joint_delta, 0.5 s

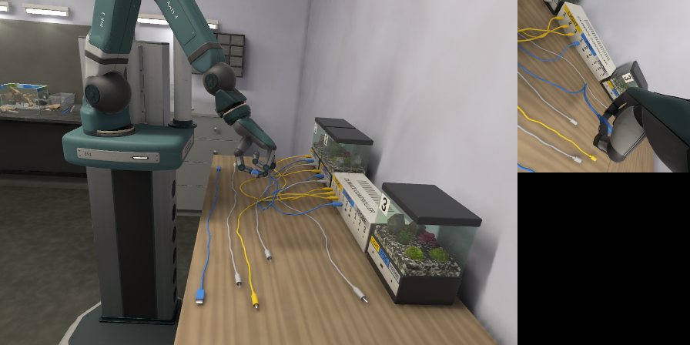R joints -66 9 134 2 -30, 241 395 196, 28 -10 -95, 1 99 -10, 0, tips 17 36 103, 18 58 112, 7 45 63. Torso joints 659. Base. Camera 986 368 491, -93 5 -35, 2 100 8

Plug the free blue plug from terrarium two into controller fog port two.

R557692404351527500t503520490i507471475m500500500 B500500500
